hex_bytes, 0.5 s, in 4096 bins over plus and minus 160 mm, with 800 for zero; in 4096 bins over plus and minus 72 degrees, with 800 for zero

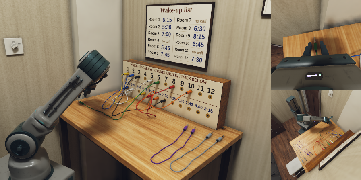R -313 440 1242, -37 76 53, 81 -1 59, 29. Camera 497, 0 31 95, 100 -2 0

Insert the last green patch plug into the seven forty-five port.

7277E88C482F8017C7BD3
